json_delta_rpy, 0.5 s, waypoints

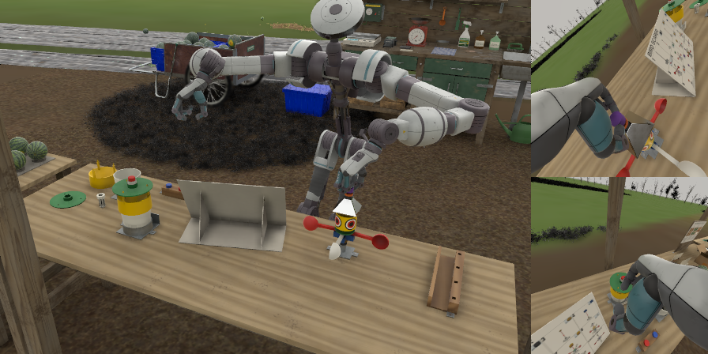R 829 -216 453, 21 30 -93, 82 -57 0, 20, tips 24 30 133, 25 87 135, 8 54 93. L 667 419 271, -1 0 -100, -94 34 1, 12, tips 24 -35 133, 26 -81 135, 9 -54 83. Base. Camera 2068 1058 1085, -72 -53 -45, -60 80 1

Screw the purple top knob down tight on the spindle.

{"right": {"position": {"x": 0.0, "y": 0.2, "z": 0.5}, "rotation": {"roll": -0.2, "pitch": 0.0, "yaw": -0.1}, "thumb": {"thumb_x": 0.2, "thumb_y": 0.2, "thumb_z": 0.0}, "index": {"index_x": 0.0, "index_y": 0.0, "index_z": 0.1}, "middle": {"middle_x": 0.0, "middle_y": -0.1, "middle_z": -0.7}}, "left": {"position": {"x": 2.1, "y": -2.5, "z": 1.1}, "rotation": {"roll": -0.7, "pitch": -0.7, "yaw": -44.5}, "grip": 0.00, "thumb": {"thumb_x": 0.1, "thumb_y": -5.1, "thumb_z": -2.1}, "index": {"index_x": 1.1, "index_y": 7.1, "index_z": -2.5}, "middle": {"middle_x": 0.0, "middle_y": -2.1, "middle_z": -4.3}}, "base": {"forward": 0.1, "left": 0.1, "turn_left": 0.0}}
